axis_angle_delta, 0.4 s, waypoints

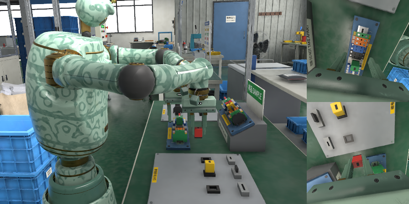R 533 -188 86, 1 0 -100, -100 1 -1, 26. L 472 -35 81, 1 0 -100, -100 1 -1, 66. Base. Camera 444 -1066 427, -7 96 -26, 100 7 -3

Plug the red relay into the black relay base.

right position: -4.2 11.6 0.8; rotation: 0.81 0.58 0.12 0.2; gripper: 1.6
left position: 0.0 13.2 -0.9; rotation: 0.40 0.92 0.05 0.5
base: 0.0 0.0 0.0
